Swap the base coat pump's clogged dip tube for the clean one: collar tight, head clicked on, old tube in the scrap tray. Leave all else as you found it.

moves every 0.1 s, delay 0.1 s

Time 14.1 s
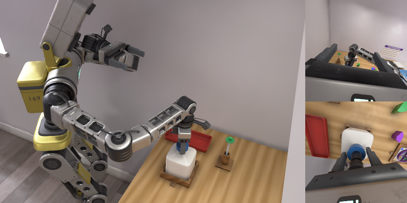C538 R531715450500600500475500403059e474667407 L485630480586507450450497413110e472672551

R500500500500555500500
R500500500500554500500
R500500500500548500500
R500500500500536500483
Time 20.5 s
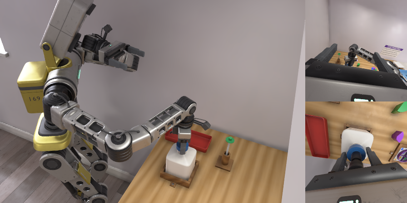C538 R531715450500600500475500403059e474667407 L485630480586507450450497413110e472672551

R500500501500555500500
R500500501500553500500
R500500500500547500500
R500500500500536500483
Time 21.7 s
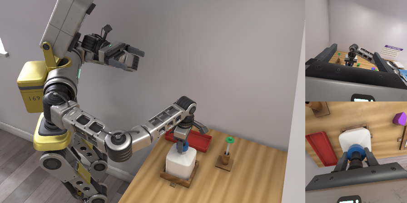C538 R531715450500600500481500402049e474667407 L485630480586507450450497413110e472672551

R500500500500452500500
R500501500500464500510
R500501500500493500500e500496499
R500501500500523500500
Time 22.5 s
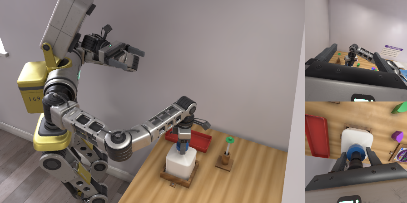C538 R531715450500600500475500403059e474667406 L485630480586507450450497413110e472672550

R500500500500555500500
R500500500500553500500
R500500501500547500500
R500500501500537500483
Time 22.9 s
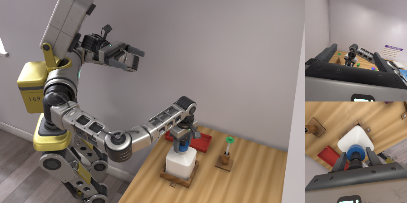C538 R531715450500600500418500443059e474668406 L485630480586507450450497413110e472672550

R500500500500509500500
R500501499500479501500
R500501500500461500500
R500501500500454500500
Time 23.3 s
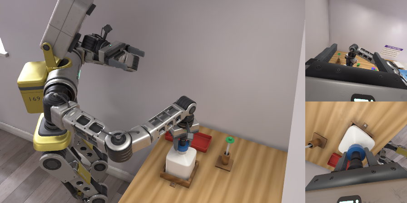C538 R531715450500600500413500450049e474668407 L484630480586507450450497413110e472672550

R500501500499451501504
R500501500500450500500
R500501500500450500500
R501501500499452500500
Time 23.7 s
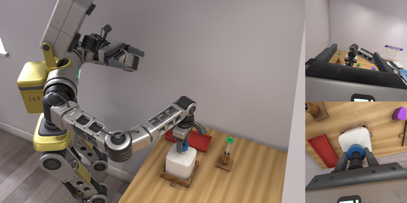C538 R531715450500600501461501408049e474668406 L484630480586507450450497413110e472672550

R501501500500457500500
R501501500500465500500
R501500500500480500500
R500500500500493500500
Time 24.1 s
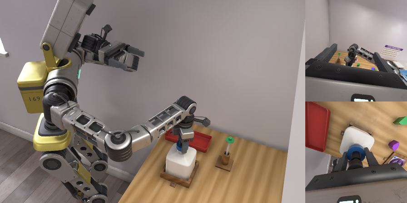C538 R531715450500600500527500404049e474667407 L484630480586507450450497413110e472672550

R500499501
hold
R500498500
hold
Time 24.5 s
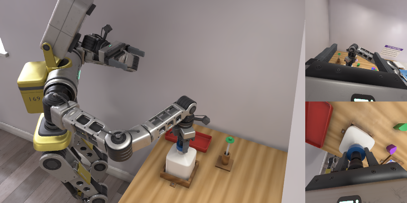C538 R531715450500600500530500405049e474667407 L485630480586507450450497413110e472672550

hold
hold
R500502500
R500503500500500500512
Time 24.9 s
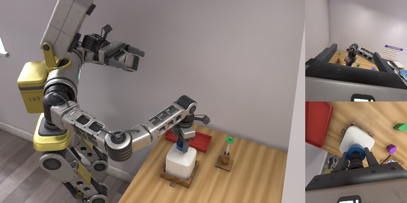C538 R531715450500600500530500405049e474667407 L485630480586507450450497413110e472672550

hold
R501499500500501499500
R501496500500503496500
R501494500501504493496
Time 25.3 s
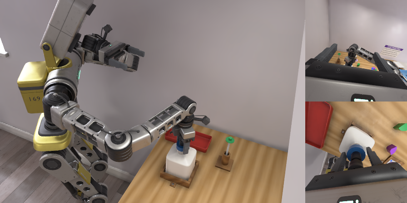C538 R531715450501600500529500404061e474667407 L485630480586507450450497413110e472672550

R501492500501507489500
R502490500501509487497e488496485
R502488500502510486500e488494485
R502488500502510485497
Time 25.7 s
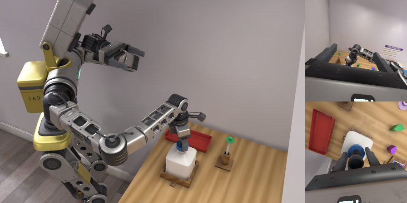C538 R532711450518598501518498402054e470666402 L485630480586507450450497413110e472672550

R502488500501510485500
R502487500501510485500
R502488500502510486500
R502489500502509487497
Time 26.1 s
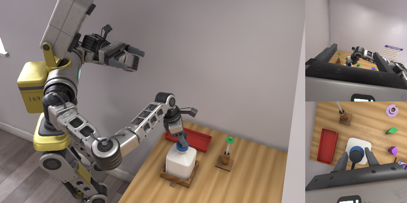C538 R533705450540591499501498400051e466665396 L485630480586507450450497413110e472672550

R501492499501506490500
R501495499500504493500
R500498500500503496500
R500499500500501499475
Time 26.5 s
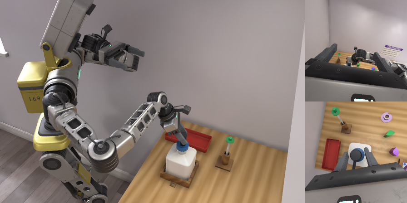C538 R533702450553585496492500400048e463665394 L485630480586507450450497413110e472672550

hold
R500499500
hold
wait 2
R500493500
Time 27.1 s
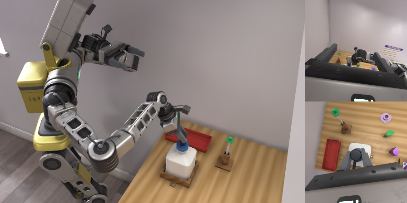C538 R533702450553585496492500400029e463665394 L485630480586507450450497413110e472672550

R500487500
R500482500
R500481500
R500484500
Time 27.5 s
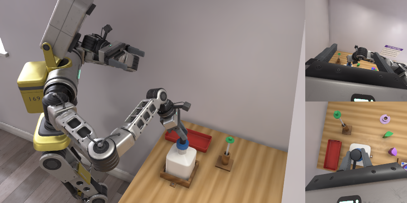C538 R533697450553585496492500400029e464663394 L485630480586507450450497413110e472672550

R500488500
R500493500
R500498500
hold
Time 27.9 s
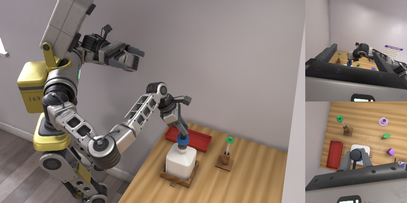C538 R533691450553585496492500400029e464662395 L485630480586507450450497413110e472672550

hold
R493500491
R486500481
R478500472
R473500466
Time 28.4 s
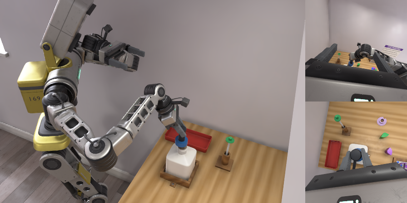C538 R530691446553585496492500400029e461662391 L485630480586507450450497413110e472672550

R470501462
R470504461
R471511463
R474521467
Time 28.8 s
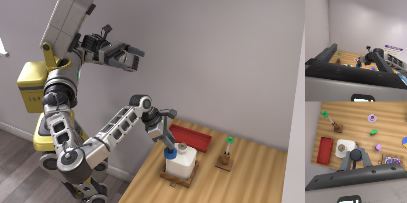C538 R518692430553585496492500400029e442661380 L485630480586507450450497413110e472672550

R480533475
R487541483
R493547491
R497549497
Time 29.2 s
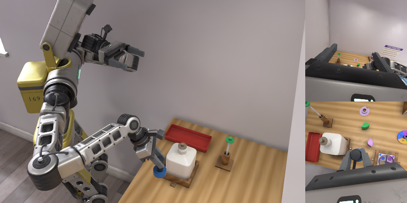C538 R509706418553585496492500400029e425660375 L484630480586507450450497413110e472672550

R500549499
R500548500
R500543500
R500537500
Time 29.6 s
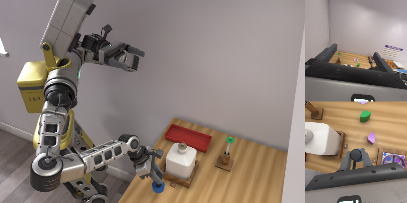C538 R509730417552585496492500400029e427663375 L485630480586507450450497413110e472672550

R500527500
R500519500
R499515500
R499513500
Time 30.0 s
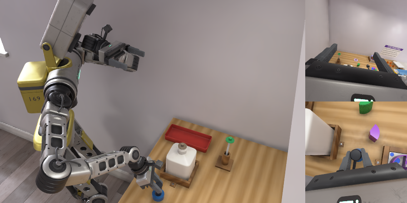C538 R509740417553585496492500400029e430665376 L485630480586507450450497413110e472672550

R500507500
hold
hold
R500500500500500500518
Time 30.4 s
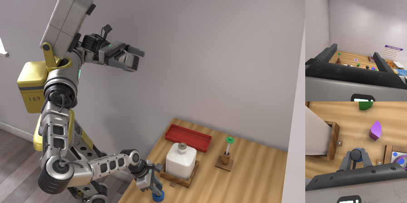C538 R509744417553585496492500400029e431666376 L485630480586507450450497413110e472672550

hold
hold
hold
R500498500
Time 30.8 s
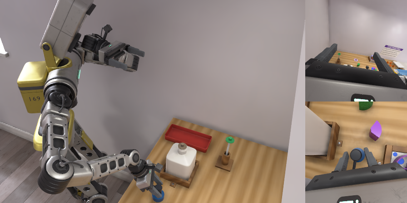C538 R509744417553585496492500400047e431666376 L485630480586507450450497413110e472672550

R499487500
R498474501
R498462504501496497500
R499455506502492494500
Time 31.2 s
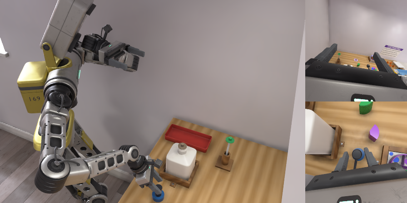C538 R508733418554584498494501400047e427663375 L485630480586507450450497413110e472672550

R502453509502489491500
R504455512503487489497e477492497
R505458513504486489500e478495498
R507462513504486489500
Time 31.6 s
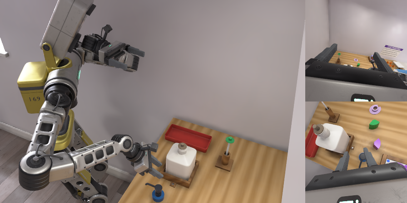C538 R509716422564576510511504401044e419659374 L485630480586507450450497413110e472672550

R510468516503486488500
R512476519503485488497
R516484521504485488500
R519492523504486488500
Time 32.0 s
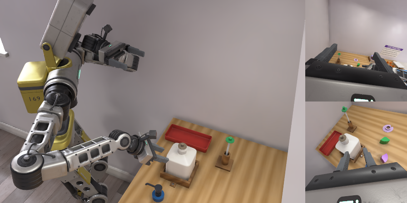C538 R513703430572563529533505406041e414658374 L485630480586507450450497413110e472672550

R522499527503486489500
R523503528503486489497
R523505527503487489500
R521507524503488490496
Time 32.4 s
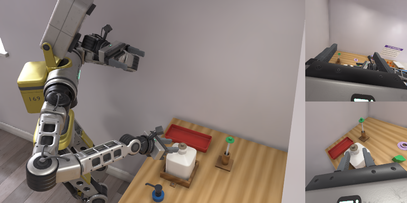C538 R523703441573548548553503415038e423661374 L485630480586507450450497413110e472672550

R519511520502492494500
R516514515501496497500
R512515511
R510512507
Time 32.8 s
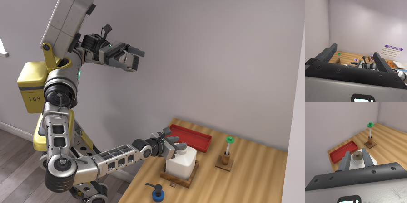C538 R531708450571541557562500422034e434665377 L485630480586507450450497413110e472672550

R506507504
R503503502500501500474
hold
R500500500500500500500
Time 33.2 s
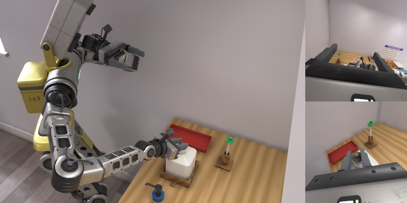C538 R533710452572541556561500421013e438668379 L485630480586507450450497413110e472672550

hold
hold
hold
hold
R500487500
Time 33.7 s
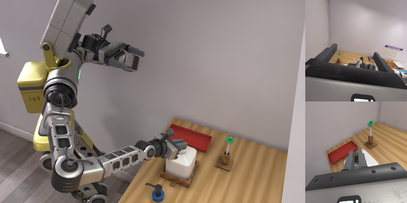C538 R533710452572541556562500421013e438668379 L485630480586507450450497413110e472672550

R500474500
R500462500
R500452500
R500448500
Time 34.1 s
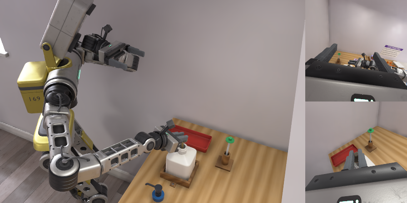C538 R533694451572541556562500421013e436664377 L485630480586507450450497413110e472672550

R500447500
R500447501
R500450503499499499500e506490502 Le500499500
R500468513495496498500
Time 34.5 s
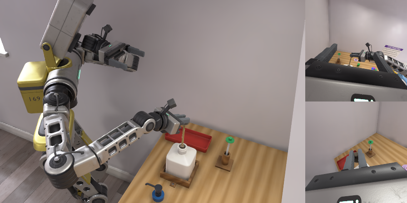C538 R533672452572541556562499422013e437661378 L485630480586507450450497413110e472672550

R499488525490492497500
R500505532487490497500
R500512533486489497500
R499515533485489497500
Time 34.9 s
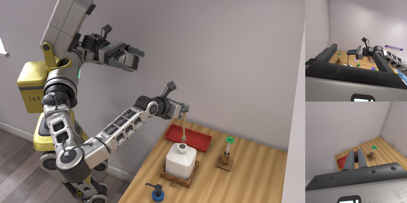C538 R533671464566548558572483433013e447660382 L485630480586507450450497413110e472672551

R498516532485490497500
R499516532486490497500
R499515532486489497500
R499515531486489497500
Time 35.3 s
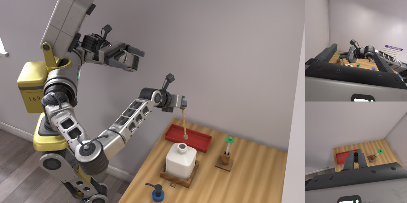C538 R532677477560557556579468448013e456660388 L485630480586507450450497413110e472672550

R499515531486489496500e524494521
R499515531485489496500
R499515531485490497500
R499516531486490497500
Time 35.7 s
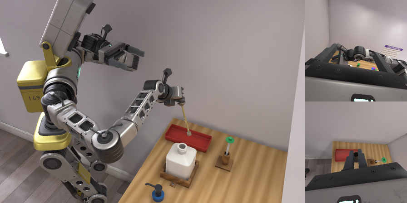C538 R531684491554566552584454471013e467658397 L484630480586507450450497413110e472671551

R499515530486489497500
R499517528486489497500
R499519526486489496500
R499522522486489496500
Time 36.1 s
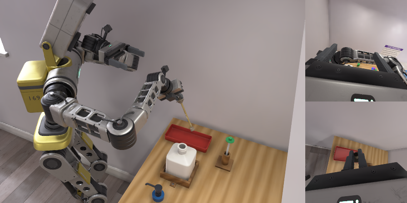C538 R531692505549575545584445499013e478657413 L485630480586507450450497413110e472672551

R499525518485490497500
R500529513485490497500e510498524
R500532508486489497500
R500533503486489497500
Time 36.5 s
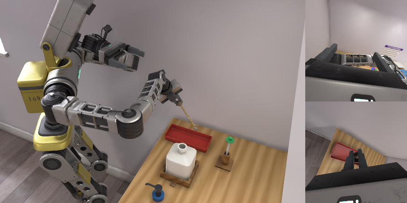C538 R531703511547581536580444522013e482656422 L485630480586507450450497413110e472672551

R499536500486489497500
R500537498486490496500
R500537498486490496500
R500537498485489497500
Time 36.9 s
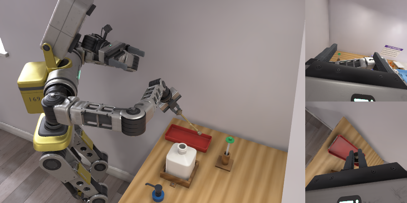C538 R531719511547585526571447546013e484660428 L485630480586507450450497413110e472672550

R500537498485489497500
R500536498486490497500
R500533498487491497500
R500525499490493498500
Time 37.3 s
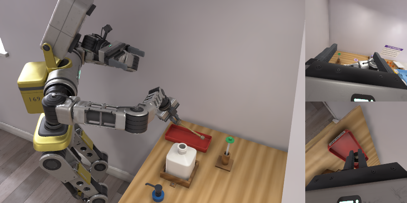C538 R531737510548587513558458570013e486666437 L485630480586507450450497413110e472672550

R500517499494495498500
R500509499497497499500
hold
hold
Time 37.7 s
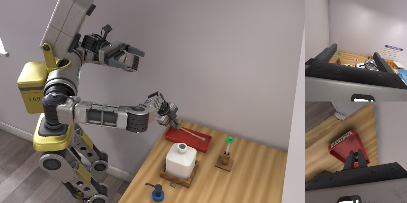C538 R531742510549587510553461575013e486668439 L485630480586507450450497413110e472672550

R500510500
R500520500
R500520500
R500514500
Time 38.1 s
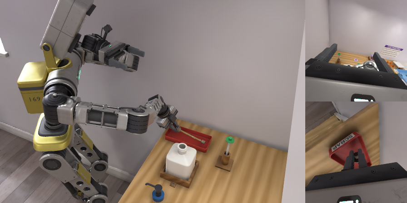C538 R531747510549587510554461575013e486670440 L485630480586507450450497413110e472672550

R500509500
R499505500500500500513
hold
R500499500
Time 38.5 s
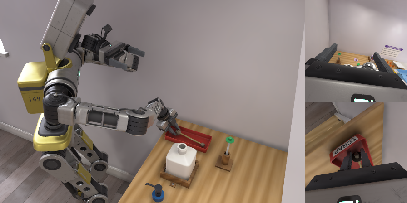C538 R531751510549587510554461575026e486673441 L485630480586507450450497413110e472672550

hold
hold
hold
R500488500
R500475500501501500500
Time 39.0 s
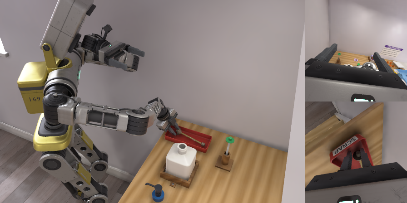C538 R531750510549587510554461575026e486672441 L485630480586507450450497413110e472672550

R501467500503504500500
R502466498506508500503e500481490
R503472497508512500500
R504479497510514501500
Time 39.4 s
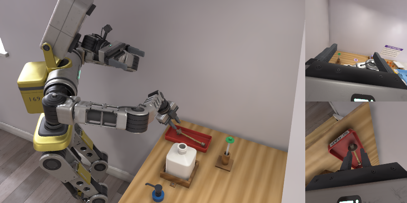C538 R531737510549586511558458569029e486666438 L485630480586507450450497413110e472672550

R504484497511514501500
R505484496511515500500
R504484497511515500500
R504484497511514500503
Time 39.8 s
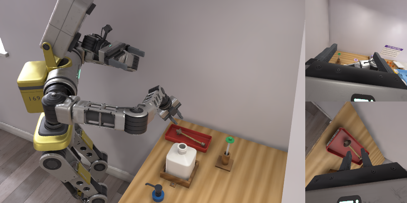C538 R533729508551585514572449548029e485664433 L485630480586507450450497413110e472672551

R504485497510514500500
R504485497510514500500
R504484497511515500500
R504484497511515500500
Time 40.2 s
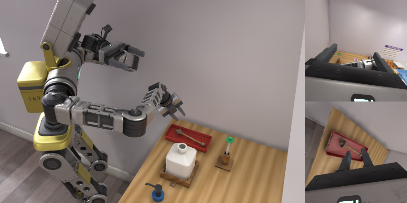C538 R535721506555582516580443519032e484664429 L485630480586507450450497413110e472672551

R504484497510514500500
R504485496510514500503
R504484496511514500500
R504484496511514501500
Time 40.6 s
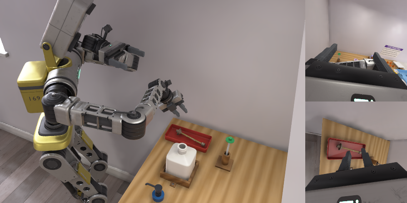C538 R537714505558580517581443491035e484664427 L485630480586507450450497413110e472672551

R505485496511515501500
R506485494511515500500
R509488491510514500500
R513490487510514500503
